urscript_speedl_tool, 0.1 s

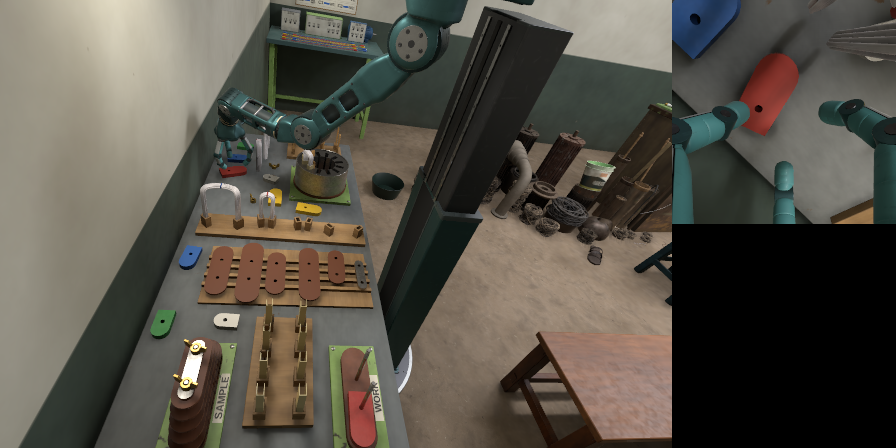R -263 629 1030, 5 100 2, 48 -1 -88, 67, tips 0 -41 153, 36 21 153, -36 21 153. Base. Camera 699, 10 64 76, 99 -16 0

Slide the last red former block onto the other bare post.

speedl(in_tool([0.000, 0.000, 0.000, 0.00, 0.00, 0.00]), a=5)
rq_move(139)
set_thumb([0.000, 0.000, 0.000])
set_index([0.000, 0.000, 0.000])
set_middle([0.000, 0.000, 0.000])
set_base([0.000, 0.000, 0.00])
